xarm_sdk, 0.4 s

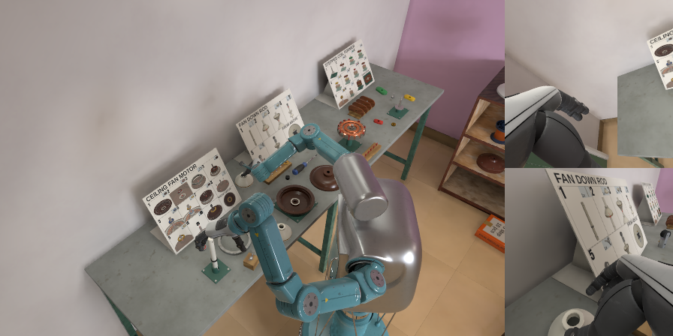R 555 -478 97, 60 -23 -77, -35 -94 0, 35, tips 15 12 124, 15 81 126, 6 44 74. L 496 276 544, 0 0 -100, -100 0 0, 96, tips 15 12 123, 21 -106 124, 4 -106 125. Base. Camera 292 901 1488, 12 -70 -70, -99 -13 -4
right.set_servo_cartesian([554.5, -478.1, 96.8, 179.6, -40.0, -20.5])
right.set_gripper_position(312)
right.move_thumb(15.3, 12.2, 124.4)
right.move_index(15.4, 81.3, 125.5)
right.move_middle(6.1, 43.7, 74.3)
left.set_servo_cartesian([495.8, 275.5, 544.0, -180.0, 0.0, -89.9])
left.set_gripper_position(850)
left.move_thumb(15.2, 12.0, 123.1)
left.move_index(21.2, -105.7, 124.2)
left.move_middle(4.1, -106.2, 125.3)
base.move(0.0, 0.0, 0.0)

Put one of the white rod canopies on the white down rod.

right.set_servo_cartesian([560.0, -487.3, 78.5, 179.6, -40.0, -23.4])
right.set_gripper_position(319)
right.move_thumb(15.3, 11.9, 124.5)
right.move_index(15.4, 81.5, 125.6)
right.move_middle(6.8, 43.7, 74.4)
left.set_servo_cartesian([495.9, 275.6, 543.8, -180.0, 0.0, -90.0])
base.move(0.1, 0.1, 0.0)
